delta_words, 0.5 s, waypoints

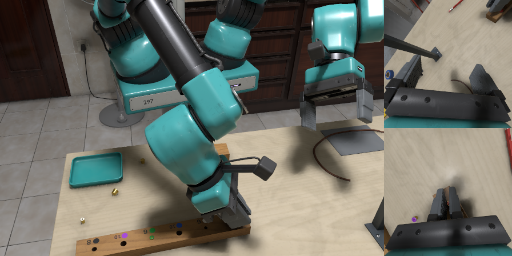R 77 473 393, 54 84 -9, -16 -1 -99, 9. L 260 354 517, -9 64 -77, -67 54 52, 94. Camera 514, 0 58 81, 100 1 0

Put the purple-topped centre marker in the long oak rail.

R left 1 up 2 away 2 tipaway 0 open 15 L right 0
